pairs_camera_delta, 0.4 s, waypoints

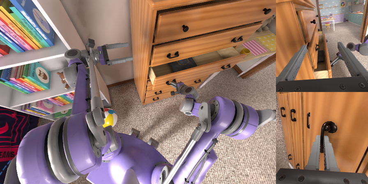R 281 -69 884, -21 -33 92, -21 -90 -37, 8. L -48 -198 520, 96 -23 19, 28 88 -38, 80. Camera 832, 0 -44 -90

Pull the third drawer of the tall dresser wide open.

R: position x=+37 y=+105 z=-51 rotation rx=-4.0 ry=+1.0 rz=-0.2 grip=-8 | L: position x=+0 y=+1 z=-1
